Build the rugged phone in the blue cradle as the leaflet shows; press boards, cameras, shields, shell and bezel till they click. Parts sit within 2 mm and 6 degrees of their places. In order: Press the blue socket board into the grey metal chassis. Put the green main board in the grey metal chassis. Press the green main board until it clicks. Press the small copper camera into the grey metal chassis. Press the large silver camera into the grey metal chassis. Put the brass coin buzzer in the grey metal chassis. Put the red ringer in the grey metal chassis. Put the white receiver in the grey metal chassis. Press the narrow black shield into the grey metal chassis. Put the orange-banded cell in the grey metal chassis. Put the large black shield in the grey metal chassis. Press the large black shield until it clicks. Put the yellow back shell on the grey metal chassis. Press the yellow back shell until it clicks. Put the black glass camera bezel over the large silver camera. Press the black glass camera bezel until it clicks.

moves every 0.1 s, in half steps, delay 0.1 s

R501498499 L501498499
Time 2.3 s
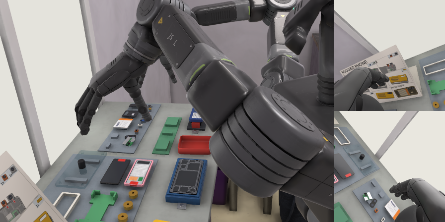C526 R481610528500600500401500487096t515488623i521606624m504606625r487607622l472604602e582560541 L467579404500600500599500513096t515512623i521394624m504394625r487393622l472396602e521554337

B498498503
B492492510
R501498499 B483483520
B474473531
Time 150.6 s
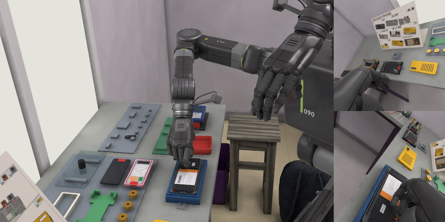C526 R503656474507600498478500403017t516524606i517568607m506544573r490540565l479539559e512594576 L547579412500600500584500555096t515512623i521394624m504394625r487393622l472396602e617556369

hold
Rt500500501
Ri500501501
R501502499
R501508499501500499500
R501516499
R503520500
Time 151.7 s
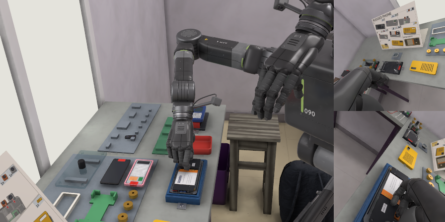C526 R503658474507600498478499403017t517524605i517570606m506544574r490540566l479539560e511594575 L547579413500600500584500555096t515512623i521394624m504394625r487393622l472396602e617556369

R501528501
R501516501t501501502i500499501m500500499r500500499l500500499
R501504501t501504501i500496500m500500497r500500497l501500497
R501490501t501507500i501494499
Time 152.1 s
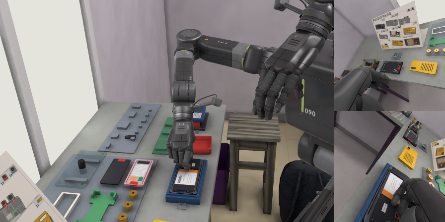C526 R503658474507600498478500403017t516525604i517570606m506544574r490540566l479539560e511595575 L547579412500600500584500555096t515512623i521394624m504394625r487393622l472396602e617556369

R501484501t501505500i501495500
Rt500496502i499504502m500500501r500500501l500500501
Rt499487504i498512504m500500502r500500502
Rt498485504i497514504m500500503
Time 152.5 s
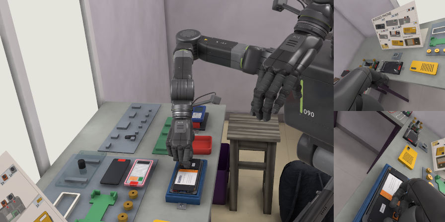C526 R503656474508600499478500403011t517529605i518566606m506544572r490540564l479539557e512594575 L547579412500600500584500555096t515512623i521394624m504394625r487393622l472396602e617556369

Rl500500501
hold
hold
Rt500499500
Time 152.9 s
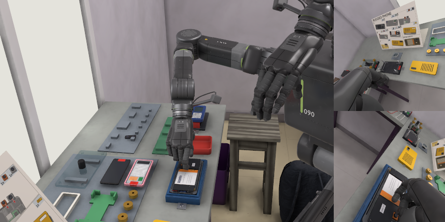C526 R503656474508600499478500403032t515514609i515579610m506544574r490540566l479539559e512594575 L547579412500600500584500555096t515512623i521394624m504394625r487393622l472396602e617556369

R503500500
R501504501
R503506503
R501506501
hold
